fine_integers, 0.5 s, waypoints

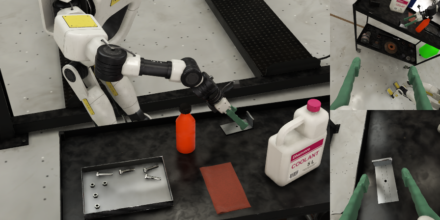R 750 -154 1006, 39 48 -79, 78 -63 0, 87. L 431 483 1250, 44 -60 -67, -66 -72 22, 124. Camera 1349 -1567 2253, -43 65 -62, 85 53 -3
75012,-15368,100637,-24695,-11769,-8443,8661,43127,48307,124987,23732,-7899,9144,12400

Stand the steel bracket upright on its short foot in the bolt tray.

75748,-13881,96858,-24696,-11779,-8478,8216,43134,48298,125006,23728,-7900,9147,12400
